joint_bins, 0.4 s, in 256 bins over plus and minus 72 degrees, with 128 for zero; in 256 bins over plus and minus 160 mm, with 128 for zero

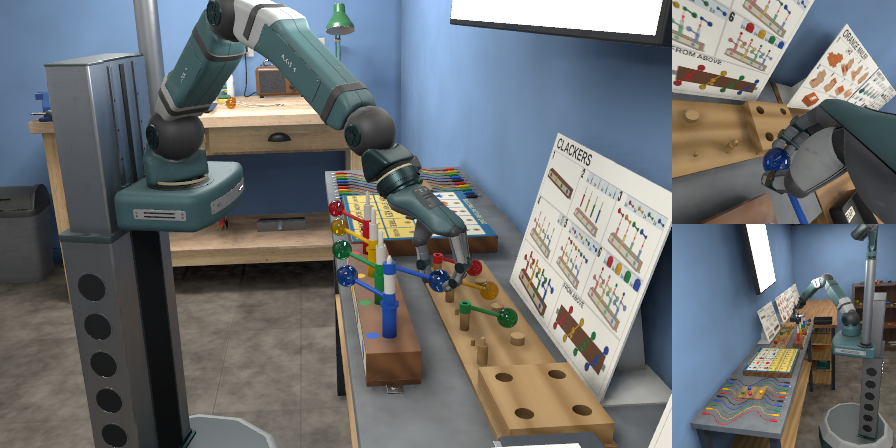R joints 36 39 85 16 0, 625 -385 151, 4 -3 -100, 81 -58 6, 26, tips 15 24 125, 24 65 125, 7 65 126. Torso joints 618. Base. Camera 657 -1297 541, -19 93 -32, 98 19 -2

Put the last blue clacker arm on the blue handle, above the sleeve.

130 130 128 127 144 32 126 115 133 129 135 131 128 134 131 128 128 128 128
